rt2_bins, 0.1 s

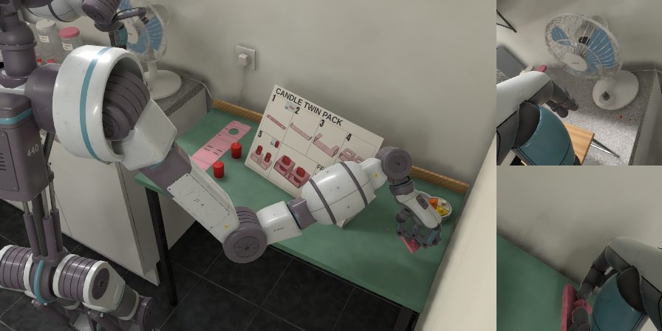R 210 -925 862, -19 7 -98, -47 -88 3, 2, tips 24 40 133, 27 72 135, 9 55 84. L 503 10 1186, 0 0 -100, -88 -48 0, 119, tips 21 14 152, 30 -130 154, 6 -130 154. Base. Camera -720 -657 1911, 73 16 -66, 21 -98 -1

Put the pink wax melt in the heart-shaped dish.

0 124 132 133 128 128 142 254 128 128 128 128 128 128 128 128 127 128 128 128 128 128 128 0 128 128 128 128 128 128 128 128 128 128 128 128
